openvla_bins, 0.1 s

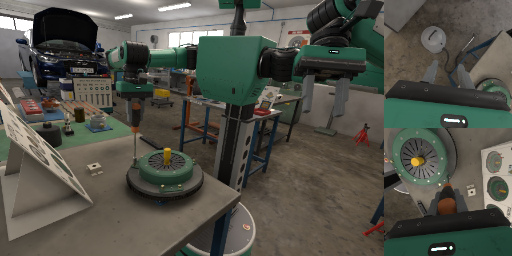R -197 -36 658, -10 94 32, -77 14 -63, 29. L 255 -39 370, -20 97 -16, -96 -16 22, 45. Base. Camera 445, 9 -94 -33

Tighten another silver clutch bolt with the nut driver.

128 128 129 131 90 115 1 128 128 128 128 128 128 105 128 128 128
